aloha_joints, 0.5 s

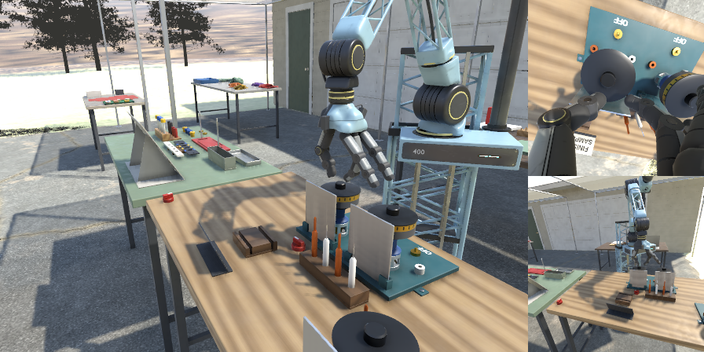R joints 43 20 17 116 -6 47 -82, 552 -256 1063, -1 3 -100, 50 87 2, 28, tips 0 -28 175, 30 121 160, 0 24 177, -30 121 160. Torso joints 533. Base. Camera 1430 -121 1362, -88 -34 -33, -36 93 -3
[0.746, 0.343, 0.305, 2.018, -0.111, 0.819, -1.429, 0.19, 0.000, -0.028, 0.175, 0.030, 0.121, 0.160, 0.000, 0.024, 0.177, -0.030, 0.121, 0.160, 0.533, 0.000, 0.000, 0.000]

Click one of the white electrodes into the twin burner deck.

[0.581, 0.515, 0.162, 1.733, 0.103, 0.924, -0.658, 0.18, 0.000, -0.027, 0.176, 0.030, 0.124, 0.157, 0.000, 0.024, 0.178, -0.030, 0.124, 0.157, 0.533, 0.000, 0.000, 0.000]
